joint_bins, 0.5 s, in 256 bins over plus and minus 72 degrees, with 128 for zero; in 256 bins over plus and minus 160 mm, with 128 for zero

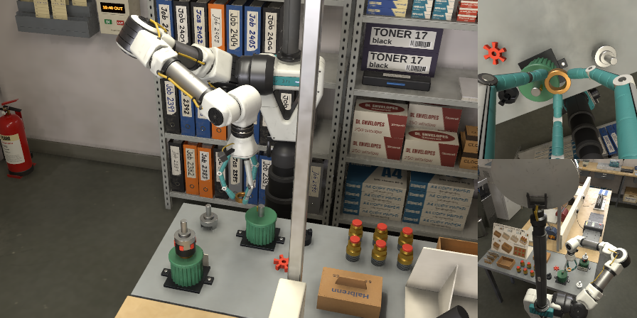R joints -44 145 51 108 -61 71 28, 456 -100 156, 0 0 -100, -87 -49 0, 34, tips 0 -22 199, 20 12 199, -21 13 199. Torso joints 317. Base. Camera 1714 72 1077, -84 -12 -53, -14 99 0

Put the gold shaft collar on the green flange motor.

99 128 162 126 109 146 147 28 128 128 128 128 128 128 128 128 128 128 128 128 128
